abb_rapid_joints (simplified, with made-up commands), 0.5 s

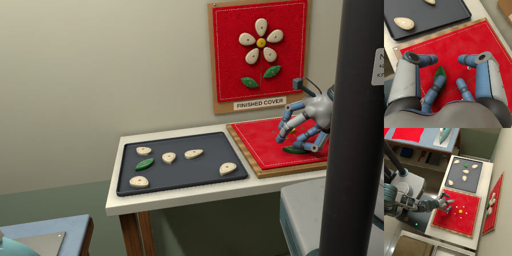R joints 75 -95 18 136 -25 -5 83, 427 101 39, 32 55 -77, 58 -76 -30, 69, tips 0 -44 157, 43 0 157, 0 44 157, -23 0 149. Torso joints 538. Camera -361 307 409, 92 8 -38, 5 -100 -8
MoveAbsJ [75.5,-94.7,17.5,136.3,-24.6,-5.3,82.6], v10, fine, tool0;
g_MoveTo 68.6;
Set_thumb [0.0,-43.6,157.4];
Set_index [43.4,0.0,157.4];
Set_middle [0.0,44.0,157.3];
Set_ring [-22.6,0.0,149.3];
Set_torso [538.3];

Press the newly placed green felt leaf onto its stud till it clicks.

MoveAbsJ [75.3,-94.9,15.0,136.7,-24.1,-4.0,83.4], v30, fine, tool0;
g_MoveTo 73.5;
Set_thumb [0.0,-46.6,157.4];
Set_index [46.4,0.0,157.4];
Set_middle [0.0,46.0,157.3];
Set_ring [-86.9,0.0,155.2];
Set_torso [537.1];
